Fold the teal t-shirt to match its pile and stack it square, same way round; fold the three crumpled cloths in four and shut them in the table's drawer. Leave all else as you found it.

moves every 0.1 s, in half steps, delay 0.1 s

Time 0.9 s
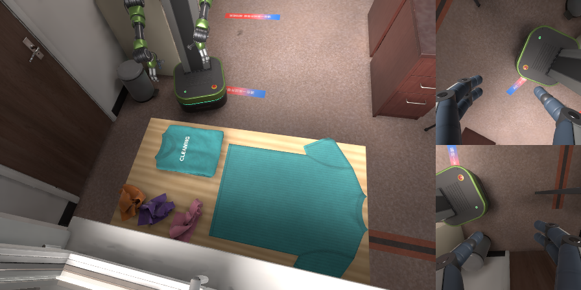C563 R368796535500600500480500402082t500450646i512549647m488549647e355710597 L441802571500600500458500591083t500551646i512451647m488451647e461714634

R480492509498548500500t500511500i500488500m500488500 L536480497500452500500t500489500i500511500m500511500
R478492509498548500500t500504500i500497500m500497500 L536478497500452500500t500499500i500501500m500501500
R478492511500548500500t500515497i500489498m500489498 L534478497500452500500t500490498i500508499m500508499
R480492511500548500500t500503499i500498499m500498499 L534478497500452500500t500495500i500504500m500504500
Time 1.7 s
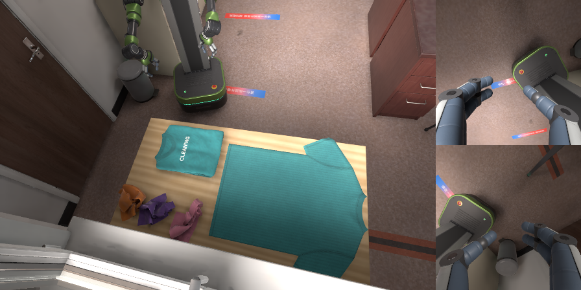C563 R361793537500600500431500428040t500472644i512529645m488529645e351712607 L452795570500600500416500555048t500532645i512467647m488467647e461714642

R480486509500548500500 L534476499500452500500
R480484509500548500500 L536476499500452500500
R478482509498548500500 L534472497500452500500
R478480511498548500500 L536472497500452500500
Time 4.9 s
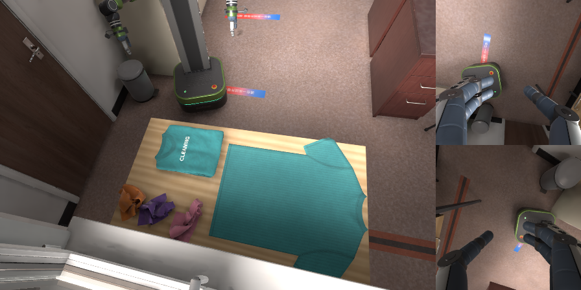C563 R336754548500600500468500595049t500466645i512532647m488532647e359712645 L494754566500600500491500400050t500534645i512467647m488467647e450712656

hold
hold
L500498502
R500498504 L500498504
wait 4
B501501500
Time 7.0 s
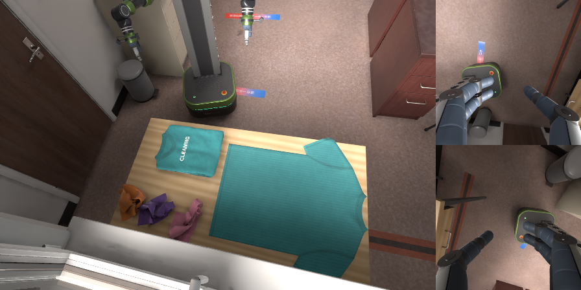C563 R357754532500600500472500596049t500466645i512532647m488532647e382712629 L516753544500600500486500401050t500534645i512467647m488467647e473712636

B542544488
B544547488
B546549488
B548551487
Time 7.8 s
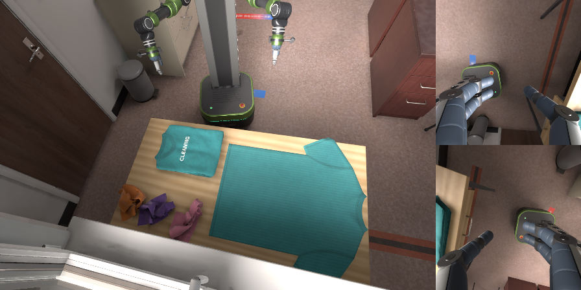C563 R392754501500600500479500598049t500466645i512532647m488532647e423712597 L552753502500600500479500402050t500534645i512467647m488467647e514712598

B554557485
B554558485
B555558485
B555558485
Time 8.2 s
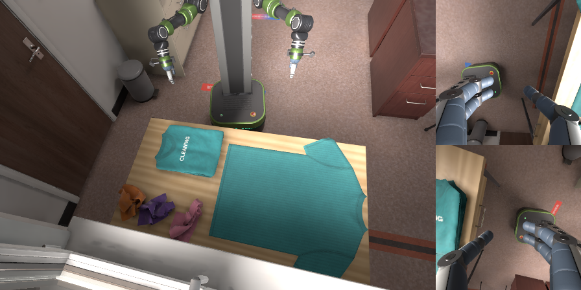C563 R411754483500600500483500599049t500466645i512532647m488532647e446712577 L571754476500600500475500403050t500534645i512467647m488467647e538712574

B555558485
B554558485
B553557485
B552555486
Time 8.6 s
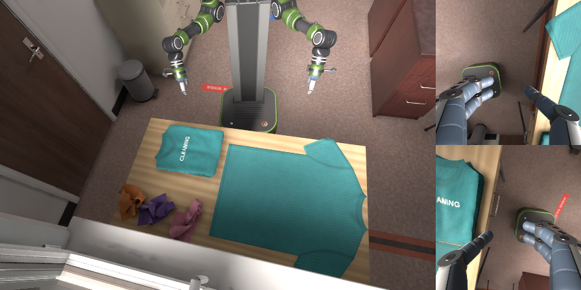C563 R430754463500600500487500599049t500466645i512532647m488532647e469712556 L589754449500600500471500404050t500534645i512467647m488467647e560712549

B552554486
B550553486
B549552486
B546550487
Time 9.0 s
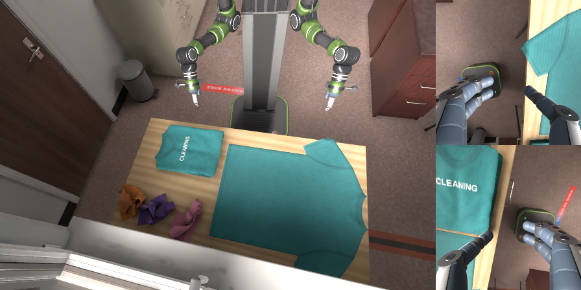C563 R447754443500600500491500600049t500466645i512532647m488532647e490712535 L605754424500600500467500406050t500534645i512467647m488467647e580712524

B545548488
B542545489
B540542489
B537539489
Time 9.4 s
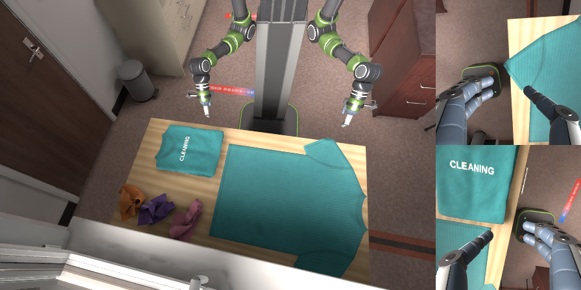C563 R461753426500600500495500600049t500466645i512532647m488532647e507712515 L619754401500600500464500407050t500534645i512467647m488467647e597712501

B534537490
B532534492
B529531493
B526527493
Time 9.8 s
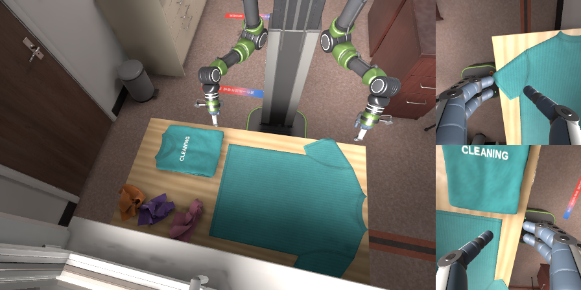C563 R471754413500600500497500600049t500466645i512532647m488532647e520712500 L628754383500600500461500408050t500534645i512467647m488467647e610712484

B522524493
B518520494
B515516496
B512512497
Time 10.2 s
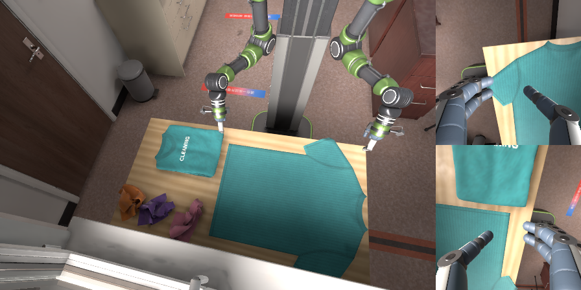C563 R477754404500600500499500600049t500466645i512532647m488532647e529712490 L634754372500600500460500408050t500534645i512467647m488467647e618712472

B508509498
B504505499
hold
hold
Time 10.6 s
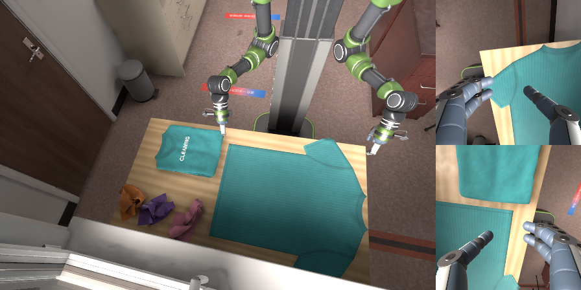C563 R479754401500600500500500600049t500466645i512532647m488532647e532712486 L636754368500600500459500409050t500534645i512467647m488467647e621712467

hold
hold
hold
hold
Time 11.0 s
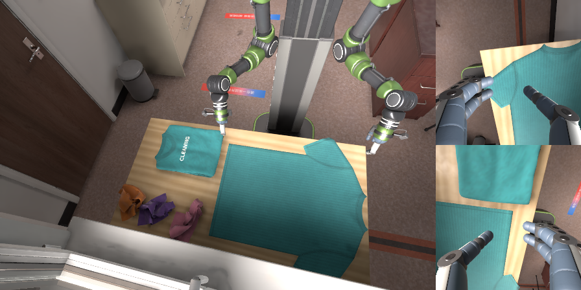C563 R479754401500600500500500600049t500466645i512532647m488532647e532712486 L635753368500600500459500409050t500534645i512467647m488467647e621712467

hold
hold
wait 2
R501508502e500510500 L501508502e500510500
R501524502e500526500 L501524502e500526500
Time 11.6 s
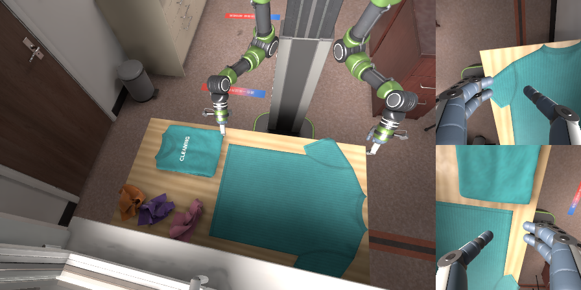C563 R479754401500600500500500600049t500466645i512532647m488532647e532712486 L635754368500600500459500409050t500534645i512467647m488467647e621712467

R501544502e500542500 L501544502e500542500
R501556502e500552500 L501556502e500552500
R501558502e500554500 L501558502e500554500
R501548502e500554500 L501548502e500554500
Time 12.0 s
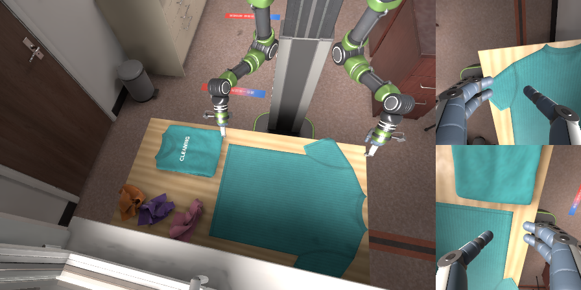C563 R479759401500600500500500600049t500466645i512532647m488532647e532717486 L635759368500600500459500409050t500534645i512467647m488467647e621717467

R501530502e499538498 L501532502e500538500
hold
L500502500
hold
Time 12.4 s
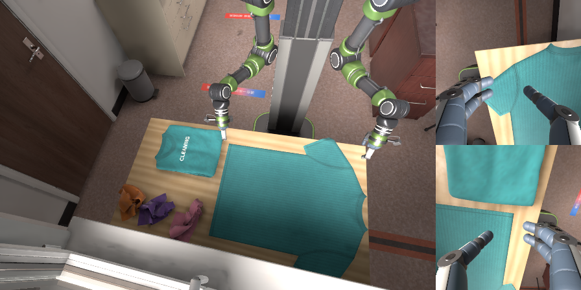C563 R479766401500600500500500600049t500466645i512532647m488532647e532724486 L635766368500600500459500409050t500534645i512467647m488467647e621724467

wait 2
R504510499500494500500t500505500i500495500m500495500 L485510507t500495500i500505500m500505500
R507520496500488500500 L467520510
R514536492500478500500t500505500 L442536516500502500500t500495500i500505500m500505500
R517546488500470500500i500497500m500497500 L422546519t500497499
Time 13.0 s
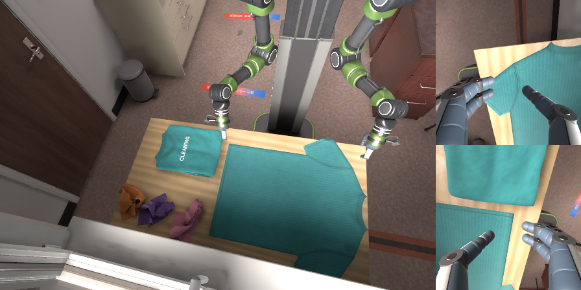C563 R479767401500600500497500600043t500469645i512529647m488529647e531724486 L634767369500600500459500409044t500531645i512470647m488470647e621724468

R521554487500464500500t500509498i500493499m500493499 L411554523t500490497i500508498m500508498
R521556487500462500500t500503500i500498500m500498500 L410556527500502500500t500497500i500503500m500503500
R522562489500462500500t500499500i500501500m500501500 L419560535t500502501i500499500m500499500
R518566490500464500500t500496501 L431564548i500497501m500497501
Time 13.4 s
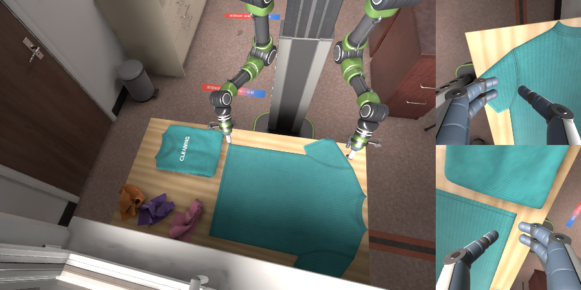C563 R482775399500600500479500598031t500476644i512524646m488524646e530725485 L620775372500600500458500409030t500524644i512476646m488476646e626722474

R515570493500466500500 L455570564t500503501
R511570497499470498500 L477572576
R508570500499472498500 L494572583
R506568500498474501500 L503568585
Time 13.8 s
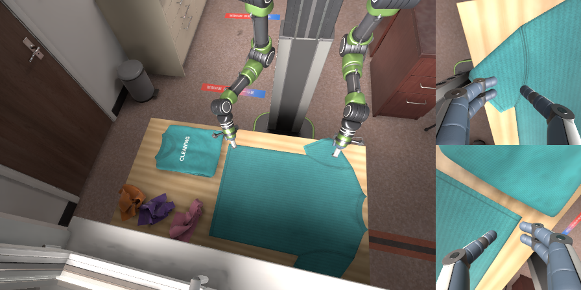C563 R485787397500600501460499591037t500472645i512527646m488527646e528725483 L611787381500600500458500409038t500528645i512473647m488473647e632720481

R506558500498478501500 L506558574500502500500
R504546501498482501500 L505546559
R504528501 L502528535
hold
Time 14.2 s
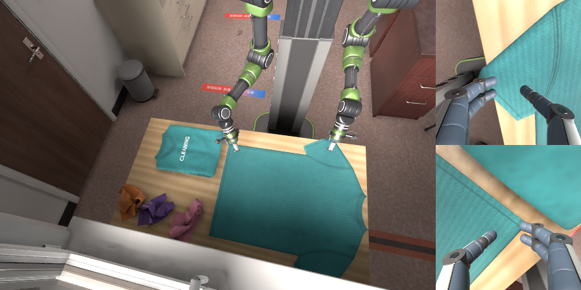C563 R486797397500600500448500585037t500472645i512527646m488527646e527725480 L611797393500600500457500410038t500528646i512473647m488473647e636715490

R500502500
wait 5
L500500500
hold
L500500500
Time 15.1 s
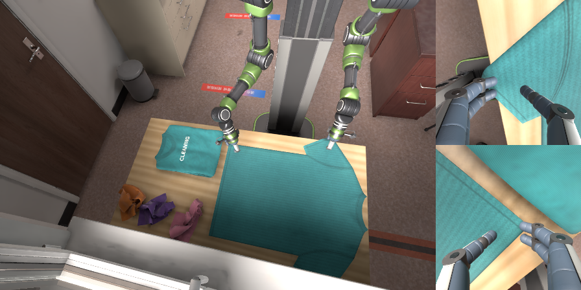C563 R486799397500600500446500584037t500472645i512527646m488527646e527726480 L611799395500600500457500410038t500528646i512473647m488473647e636715491

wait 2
R502510499 L500508500
R503526495 L500526500
R505534494502500499500 L501534502498500501500
R503526495 L501528502
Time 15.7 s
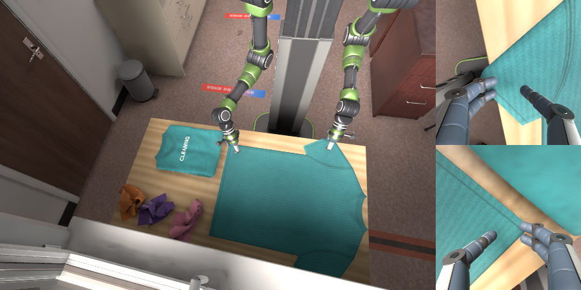C563 R486801397500600500446500584037t500472645i512527646m488527646e526726480 L611801395500600500457500410038t500528646i512473647m488473647e636715490

R501516498 L501516502
R502508499 L500508500
R502506501 L501508502
R502506501
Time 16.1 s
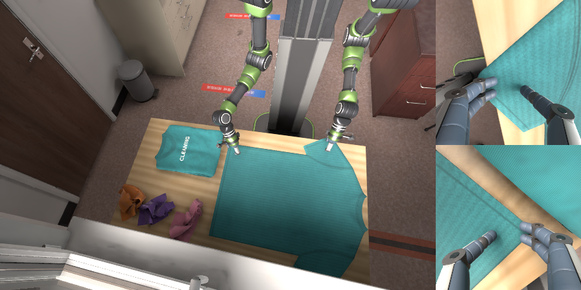C563 R487804396500600501446500584037t500472645i512527646m488527646e525726478 L611804395500600499457499410038t500528646i512473647m488473647e636716489

R501506502 L501506502
R501506502 L500506500
R501506502
R501506502
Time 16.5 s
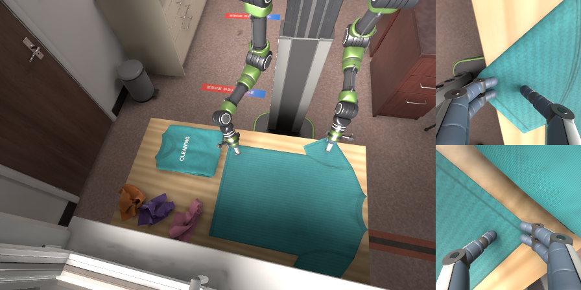C563 R487805396500600500446500584038t500472645i512527646m488527646e525726478 L611805395500600499457499410038t500528646i512473647m488473646e636716489

hold
Li500499500m500499500
Ri500501501
hold
hold
Lm500499501
hold
Ri500501501 Lt500499500i500499501
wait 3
Lt500499500i500500501m500500501
Rt500505500i500496500m500496500 Lt500495500i500505500m500505500
hold
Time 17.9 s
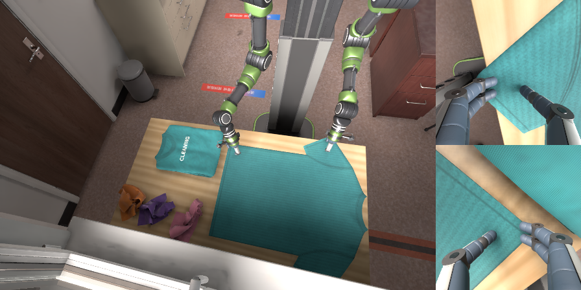C563 R487805396500600500446500584037t500472645i512526646m488527646e525726478 L611805395500600499457500410037t500527646i512473647m488473647e636716489

Ri500496500m500496500 Lt500495500i500505500m500505500
Rt500505500i500496500m500496500 Lt500495500i500505500m500505500
Rt500505500i500496500m500496500 Lt500495500i500505500m500505500
R501504502t500505500m500496500 L501504502t500495500i500505500m500505500
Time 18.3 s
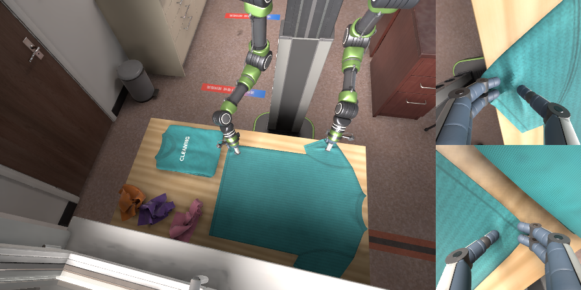C563 R487805396500600500446500584028t500477645i512523646m488522646e525726478 L611805395500600499457499410026t500522646i512479647m488479646e636716489

Rt500505500i500496500m500496500 Lt500494500i500505500m500505500
Rt500505500m500496500 Lt500494500i500505500m500505500
R501506502t500505500i500497501m500496500 Lt500494500i500505500m500505500
Rt500505500i500497501m500496500 Lt500494500i500505500m500504500
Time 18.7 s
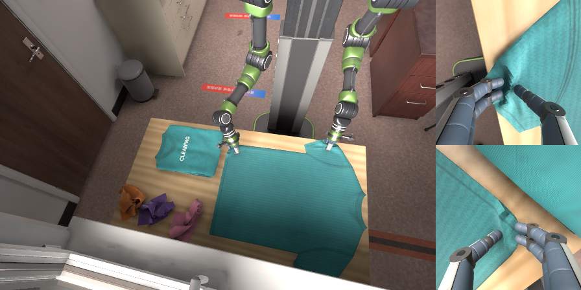C563 R487805396500600500446500584019t500482646i512519646m488518646e525726478 L611805395500600499457499410015t500517646i512484646m488484646e636716489

Rt500505500i500496501m500495500 L501506502t500494499i500505500m500504500
R501504502t500505500i500496500m500495500 Lt500494499i500505500m500504500
Rt500505500i500495500m500495500 Lt500494500i500505500m500504500
Rt500506500i500495500m500495500 L501504502i500505500m500504500
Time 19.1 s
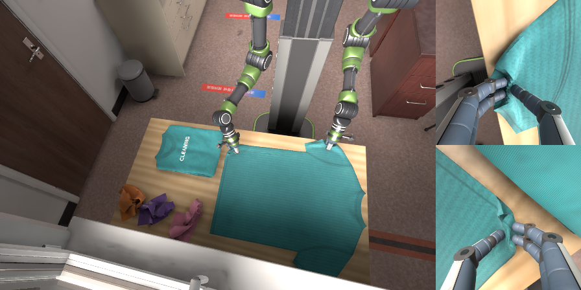C563 R487805396500600500446500584010t500486646i512515646m488513647e525726478 L611805395500600499457499410005t500511645i512490646m488489646e636716489

R501506502t500506500m500495500 Lt500495500i500504500m500504500
Rt500506500i500496500m500495500 Lt500499500i500505500m500504500
Rt500501499i500496500m500495500 Li500505500m500504500
Ri500496501m500495500 L501506504i500505500m500505500
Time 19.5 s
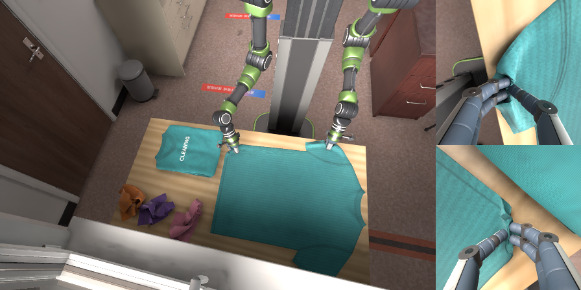C563 R487805396500600500446500584001t500491646i512510646m488508647e525726478 L611805395500600499457499410000t500508646i512494647m488493647e636716489

Ri500495500m500494499 Li500505500m500505500
R501504502t500501500i500495500m500494500 Lm500505500
Rt500501500i500495500 L500506500t500491496i500506497m500505497
Ri500495500 L500504500t500479490i500515492m500514493
Rt500503499i500499500m500497499 Lt500470481i500523486m500522487
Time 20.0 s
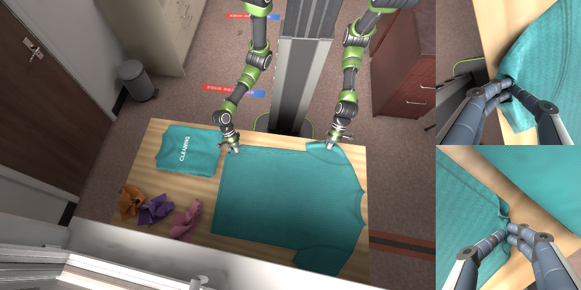C563 R487805396500600500446500584000t500488646i512506647m488504648e525726478 L611804395500600499457499410000t500510646i512497647m488496647e636716489

Rt500515493i500490495m500488494 L500504500t500469480i500525485m500523486
Rt500526486i500482490m500479489 L500506500
Rt500532480i500476486m500474484
Li500524486
Ri500479487
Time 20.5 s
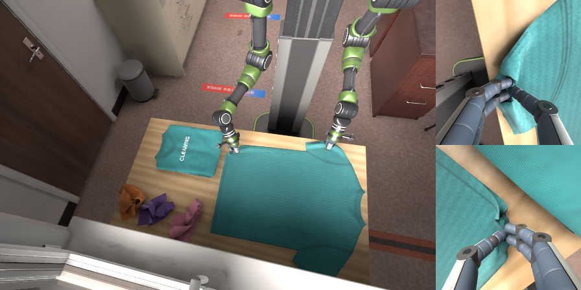C563 R487805396500600500446500584000t500489645i512502646m488502647e525726478 L611805395500600499457499410000t500507645i512498646m488497646e636716489

L500504500
R500506500
hold
hold
R501504502
hold
hold
R500506500
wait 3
R501504502
hold
L501506502
R500506500
L501504502
hold
hold
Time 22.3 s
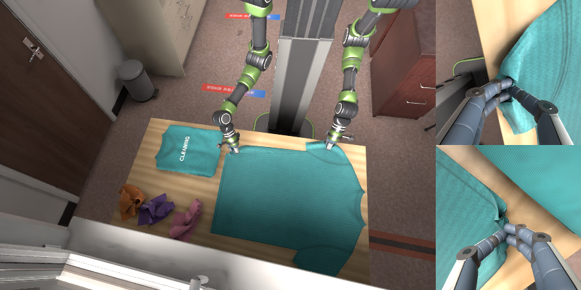C563 R487805396500600500446500584000t500490645i512502646m488502647e525726478 L611805395500600499457499410000t500507645i512498646m488497646e636716489

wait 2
R501504502 L500502500
R500498500 L499496498
R500490500 L498486494502498501500
R499478496499500502500 L498470486
R498468494 L496458480
R498466492 L496452474502500499500
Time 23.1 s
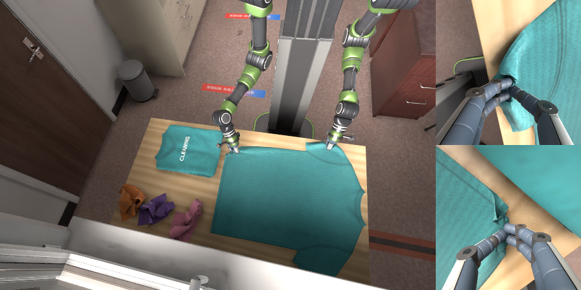C563 R487803396500600500446500584000t500490645i512501645m488502647e525726478 L611802394500600500458500409000t500507645i512498646m488497646e636716489

R497470490 L496452472
R496474487 L495452468
R495476485 L493454469
R498480486 L494462473
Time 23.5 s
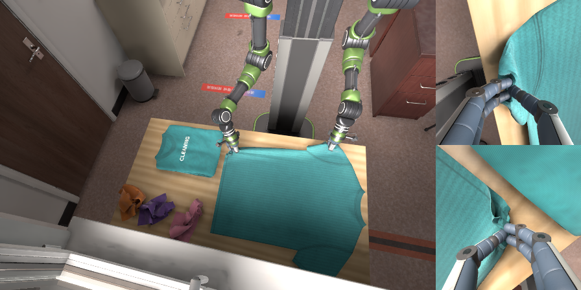C563 R486798394499600500446500584000t500490645i512501645m488502647e525726479 L610794389500600501458501409000t500507645i512498646m488497646e635717487

R499486490 L496470478
L498482488
R499494498
hold
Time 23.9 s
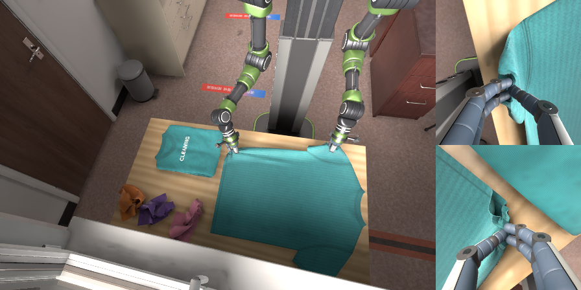C563 R486796392499600500446500584000t500490645i512501645m488502647e524726478 L609789385500600501458501409000t500507645i512498646m488497646e635718484

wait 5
R501500502
hold
hold
hold
R499498498 L498494494
R501496496 L495486485498500501500
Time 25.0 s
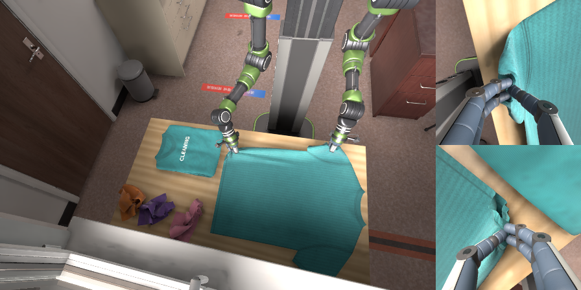C563 R486796392499600500446500584000t500490645i512501645m488502647e524726477 L609789385500600501458501409000t500507645i512498646m488497646e635718484

R501492489499500498500 L491476471
R502488487 L486468462
R503486482 L485464457
R503486482 L486462454
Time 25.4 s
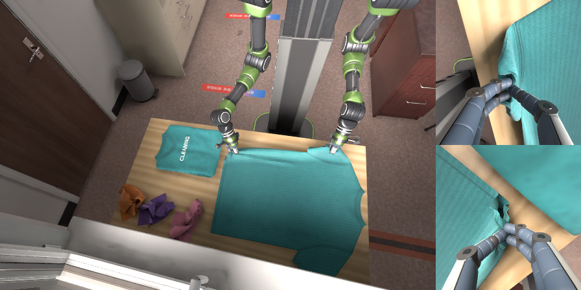C563 R486794390500600500446500584000t500490645i512501645m488502647e523726476 L608785381500600500458500409000t500507645i512498646m488497646e634720481

R501486483 L488460453
R499486484 L488460453498502501500
R497486482 L487462452
R497488482 L487466450
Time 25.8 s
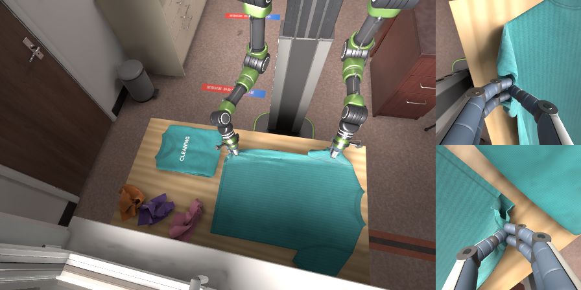C563 R486792387500600500446500584000t500490645i512501645m488502647e522726475 L606779373500600500457500410000t500507645i512498646m488497646e633722474

R496490480 L488470447500500500500
R496492480 L488476447
R496492480 L488480445
R496494480 L487486443
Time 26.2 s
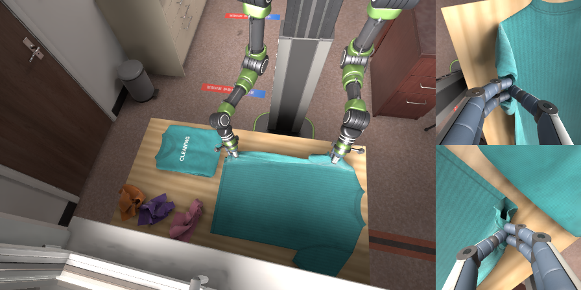C563 R485791384500600500446500584000t500490645i512501645m488502647e520726472 L603774364500600500457500410000t500507645i512498646m488497646e631725465

R498498480 L486492441
R498502480 L487500443
R496504478 L487510443
R496506478 L487516443
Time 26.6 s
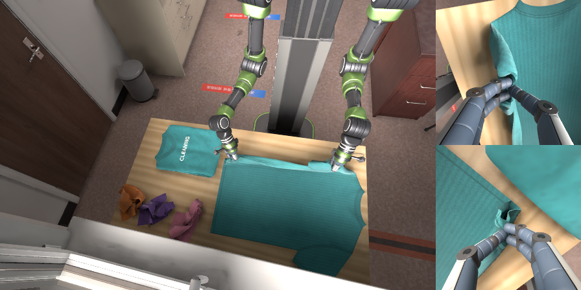C563 R485791380500600500446500584000t500490645i512501645m488502647e519727469 L601774354500600500457500410000t500507645i512498646m488497646e629726455

R496508480 L488522445
R499510482 L489526449
R497512482 L489530451
R497514484 L489532451
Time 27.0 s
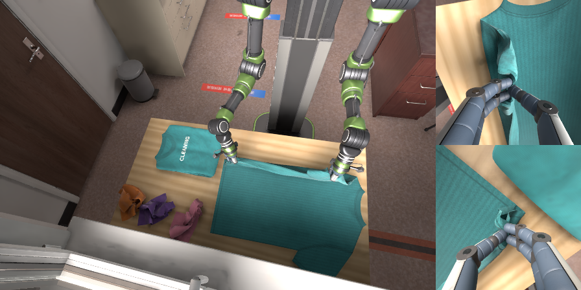C563 R484792376500600500446500584000t500490645i512501645m488502647e517726466 L599778344500600500457500410000t500507645i512498646m488497646e626727446

R497514484 L490536453
R497514484 L489538455
R497516484 L490540459
R497516484 L490542459
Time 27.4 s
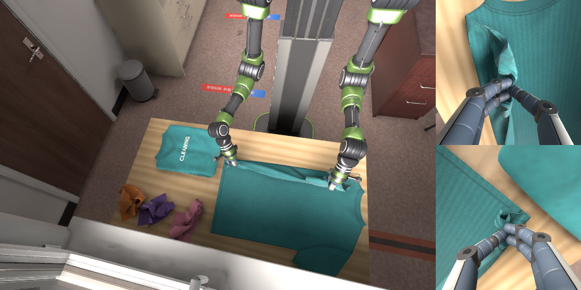C563 R483795373500600500446500584000t500490645i512501645m488502647e515726463 L597784336500600500457500410000t500507645i512498646m488497646e625726438

R498516486 L492542461
R500516485 L492544461
R500518485 L492544461
R498518486 L490544461
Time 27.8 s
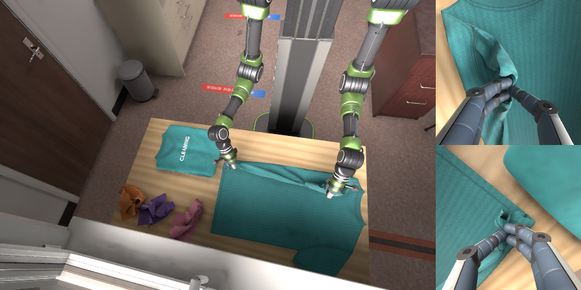C563 R483798371500600500446500584000t500490645i512501645m488502647e514726461 L595791329500600500457500410000t500507645i512498646m488497646e623725430

R498516486 L490544461
R498516486 L491544463
R498514488 L493538469
R500512492 L495530476
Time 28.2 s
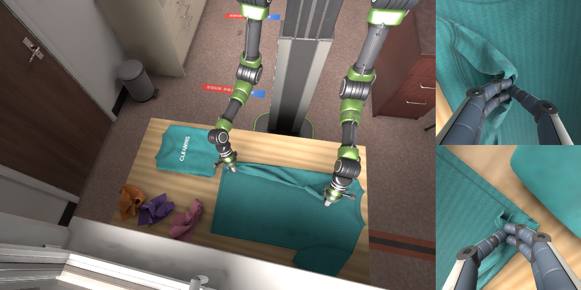C563 R483801368500600500446500584000t500490645i512501645m488502647e512726458 L594799323500600500457500410000t500507645i512498646m488497646e621723422

hold
hold
L500500500
hold
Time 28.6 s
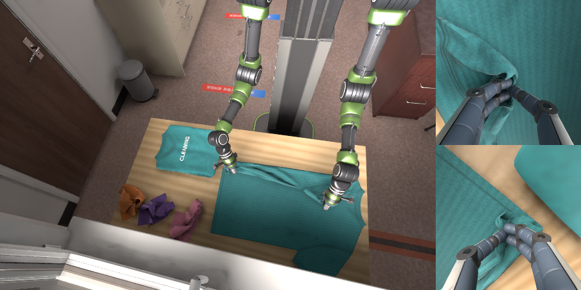C563 R483802367500600500446500584000t500490645i512501645m488502647e512725456 L593802320500600500457500410000t500507645i512498646m488497646e620722417

hold
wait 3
Rt500526485i500484490m500479488 Lt500475484i500520488m500518489
Rt500511494i500498497m500496495 Lt500491494i500504496m500503496
Rt500494499i500514500m500513499 Lt500509500i500487500m500488500
